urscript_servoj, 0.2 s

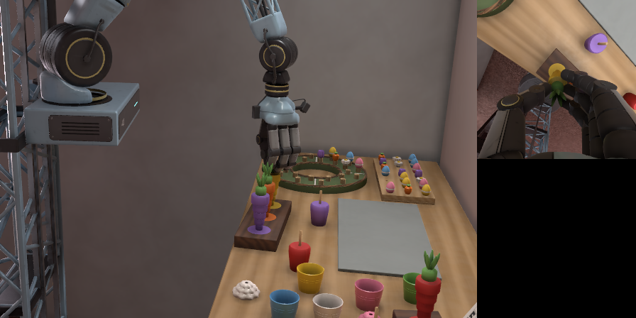R joints -32 31 -25 130 32 25 44, 536 89 149, 0 1 -100, 45 -89 0, 21, tips 0 -21 176, 30 16 177, 0 23 178, -30 16 177. Torso joints 582. Base. Camera 416 -1494 636, 2 96 -29, 100 -1 3
servoj([-0.5560, 0.5403, -0.4309, 2.2718, 0.5576, 0.4288, 0.7684])
rq_move(219)
set_thumb([0.000, -0.021, 0.176])
set_index([0.030, 0.016, 0.177])
set_middle([0.000, 0.023, 0.178])
set_ring([-0.030, 0.016, 0.177])
set_torso([0.582])
set_base([0.000, 0.000, 0.0000])

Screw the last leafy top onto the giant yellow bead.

servoj([-0.6563, 0.5696, -0.5488, 2.2738, 0.6974, 0.4613, 1.1389])
rq_move(245)
set_thumb([0.000, -0.020, 0.175])
set_index([0.030, 0.017, 0.177])
set_middle([0.000, 0.018, 0.177])
set_ring([-0.030, 0.017, 0.177])
set_base([0.000, 0.000, 0.0002])
